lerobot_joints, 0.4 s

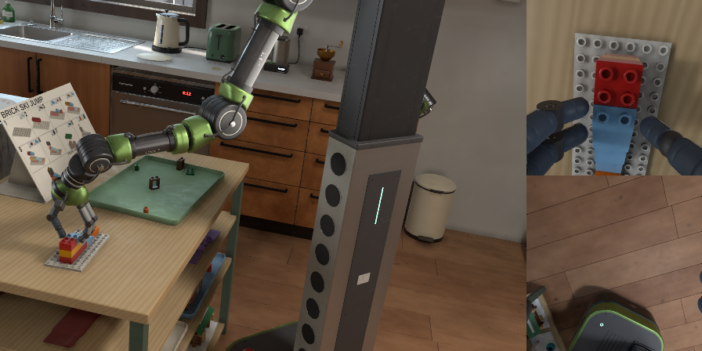R joints 67 4 89 40 -96 81, 307 -570 99, 4 -6 -100, -83 -56 0, 126, tips 0 -75 146, 12 74 147, -12 74 147. L joints 88 18 66 27 -57 133, 138 750 68, -3 -5 -100, 65 76 -6, 40, tips 0 29 146, 12 -28 147, -12 -28 147. Torso joints 771. Base. Camera -1173 1130 814, 75 -54 -38, -54 -83 12
{"right_j1.pos": 67.1, "right_j2.pos": 4.0, "right_j3.pos": 89.0, "right_j4.pos": 40.2, "right_j5.pos": -96.1, "right_j6.pos": 80.9, "right_grip.pos": 100, "right_thumb_x.pos": 0.0, "right_thumb_y.pos": -74.8, "right_thumb_z.pos": 145.6, "right_index_x.pos": 11.5, "right_index_y.pos": 73.6, "right_index_z.pos": 146.7, "right_middle_x.pos": -11.5, "right_middle_y.pos": 73.6, "right_middle_z.pos": 146.7, "left_j1.pos": 87.8, "left_j2.pos": 17.7, "left_j3.pos": 66.4, "left_j4.pos": 26.5, "left_j5.pos": -56.9, "left_j6.pos": 132.7, "left_grip.pos": 32, "left_thumb_x.pos": 0.0, "left_thumb_y.pos": 29.0, "left_thumb_z.pos": 145.7, "left_index_x.pos": 11.5, "left_index_y.pos": -27.9, "left_index_z.pos": 147.0, "left_middle_x.pos": -11.5, "left_middle_y.pos": -27.8, "left_middle_z.pos": 147.0, "t1.pos": 771.1, "forward.pos": 0.0, "left.pos": 0.0, "turn_left.pos": 0.0}

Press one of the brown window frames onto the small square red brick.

{"right_j1.pos": 67.1, "right_j2.pos": 4.0, "right_j3.pos": 88.8, "right_j4.pos": 40.2, "right_j5.pos": -96.1, "right_j6.pos": 80.9, "right_grip.pos": 100, "right_thumb_x.pos": 0.0, "right_thumb_y.pos": -74.8, "right_thumb_z.pos": 145.6, "right_index_x.pos": 11.5, "right_index_y.pos": 73.6, "right_index_z.pos": 146.8, "right_middle_x.pos": -11.5, "right_middle_y.pos": 73.6, "right_middle_z.pos": 146.8, "left_j1.pos": 86.4, "left_j2.pos": 10.4, "left_j3.pos": 83.3, "left_j4.pos": 28.7, "left_j5.pos": -63.5, "left_j6.pos": 130.0, "left_grip.pos": 36, "left_thumb_x.pos": 0.0, "left_thumb_y.pos": 32.0, "left_thumb_z.pos": 145.7, "left_index_x.pos": 11.5, "left_index_y.pos": -30.9, "left_index_z.pos": 147.0, "left_middle_x.pos": -11.5, "left_middle_y.pos": -30.8, "left_middle_z.pos": 147.0, "t1.pos": 771.0, "forward.pos": 0.0, "left.pos": 0.0, "turn_left.pos": 0.0}
